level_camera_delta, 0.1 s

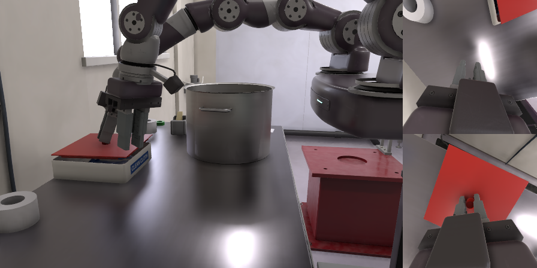R -261 226 849, -35 92 -15, -41 -1 91, 21. L -141 176 623, -15 99 4, 67 8 74, 22. Base. Camera 315, 0 25 97, 100 1 0

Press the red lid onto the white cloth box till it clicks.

R501506500501501500479 L500500500500500500500 B500500500
